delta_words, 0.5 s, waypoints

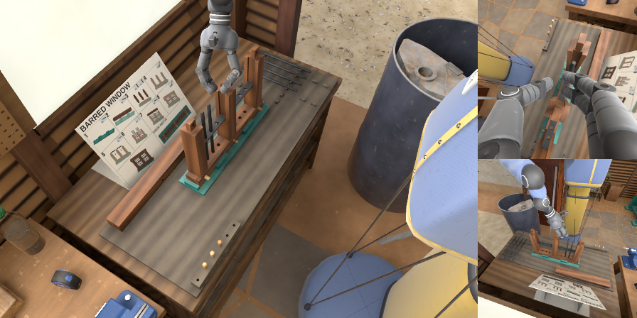R -60 855 834, -4 85 -52, -96 11 26, 14, tips 0 -19 177, 15 18 178, -15 17 178. Base. Camera 1239, 0 83 56, 100 0 0

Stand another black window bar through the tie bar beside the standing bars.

R right 89 down 9 away 59 tipaway 9 ccw 5 tipleft 24 open 1t500500500i500500499m500500500 B500500501
